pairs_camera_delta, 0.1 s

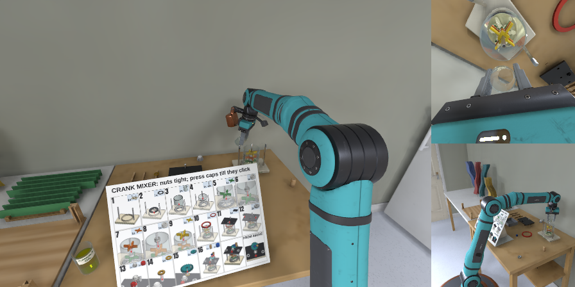R 142 -16 990, -13 84 53, -48 41 -77, 43. Base. Camera 1393, -1 -88 -47

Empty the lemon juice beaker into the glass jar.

position x=+5 y=-14 z=-10 rotation rx=-9.4 ry=+8.0 rz=-15.1 grip=-10 | base forward=+0 left=+0 turn_left=+0.0
